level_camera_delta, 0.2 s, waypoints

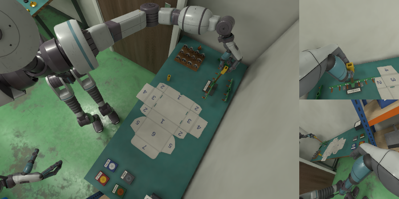R -571 1006 21, 31 44 84, 86 24 -44, 119, tips 21 -14 152, 30 130 154, 6 130 155. L 452 916 527, -19 91 -38, -90 -1 44, 4, tips 23 -40 153, 25 -74 154, 9 -56 78. Base. Camera 1183, 0 94 34, 100 0 0

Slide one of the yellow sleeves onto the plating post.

R500500500t500500500i500500500m500500500 L500534500500500500496t503484495i502515495m500500500 B500500500
